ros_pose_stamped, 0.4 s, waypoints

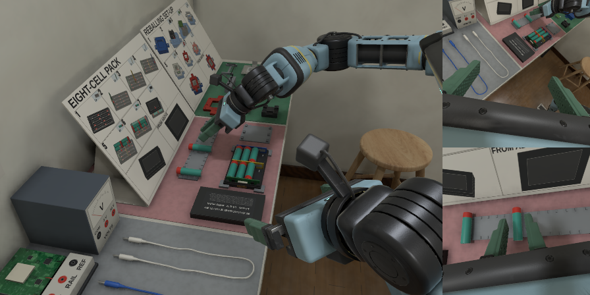R 706 -115 62, 68 6 -73, 11 -99 2, 27. L 460 350 272, 45 -67 -59, -79 -61 9, 110. Base. Camera 468 725 634, 18 -79 -58, -98 -21 -2
right_pose: {position: {x: 0.7061, y: -0.1149, z: 0.0617}, orientation: {x: -0.927, y: -0.055, z: -0.370, w: 0.012}}
right_gripper: {position: 0.0270}
left_pose: {position: {x: 0.4596, y: 0.3496, z: 0.2720}, orientation: {x: 0.811, y: -0.373, z: 0.385, w: 0.233}}
left_gripper: {position: 0.1100}
base: {forward: 0.0000, left: 0.0000, turn_left: 0.000}

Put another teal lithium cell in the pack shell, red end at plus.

right_pose: {position: {x: 0.7186, y: -0.1162, z: 0.0540}, orientation: {x: -0.931, y: 0.004, z: -0.364, w: -0.005}}
left_pose: {position: {x: 0.4596, y: 0.3496, z: 0.2721}, orientation: {x: 0.811, y: -0.373, z: 0.386, w: 0.233}}
